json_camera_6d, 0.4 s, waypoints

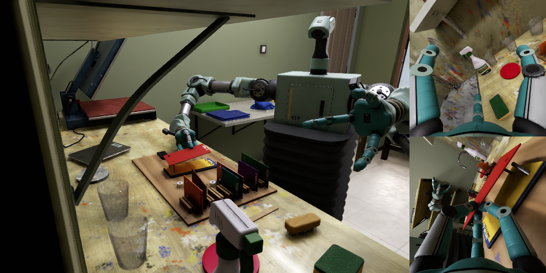R -53 48 1003, 27 37 -89, 8 91 40, 0, tips 0 -9 147, 5 4 146, -6 4 146. L 279 -17 536, -88 24 -41, -45 -13 88, 142, tips 0 82 147, 71 -41 147, -71 -41 147. Base. Camera 445, -1 -95 -32
{"right": {"position": [-0.053, 0.048, 1.003], "rotation": [-0.958, 0.182, -0.221, 0.080, 0.912, 0.403], "gripper": 0.000, "thumb": [0.000, -0.009, 0.147], "index": [0.005, 0.004, 0.146], "middle": [-0.006, 0.004, 0.146]}, "left": {"position": [0.279, -0.017, 0.536], "rotation": [-0.155, -0.963, -0.221, -0.450, -0.130, 0.884], "gripper": 0.142, "thumb": [0.000, 0.082, 0.147], "index": [0.071, -0.041, 0.147], "middle": [-0.071, -0.041, 0.147]}, "base": [0.000, 0.000, 0.000]}

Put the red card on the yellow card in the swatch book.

{"right": {"position": [-0.053, 0.064, 1.009], "rotation": [-0.955, 0.194, -0.225, 0.088, 0.909, 0.408], "gripper": 0.001, "thumb": [0.000, 0.004, 0.140], "index": [-0.008, -0.005, 0.136], "middle": [0.010, -0.006, 0.135]}, "left": {"position": [0.279, -0.017, 0.536], "rotation": [-0.153, -0.964, -0.219, -0.450, -0.130, 0.884], "gripper": 0.142, "thumb": [0.000, 0.082, 0.147], "index": [0.071, -0.041, 0.147], "middle": [-0.071, -0.041, 0.147]}, "base": [0.000, 0.000, 0.000]}
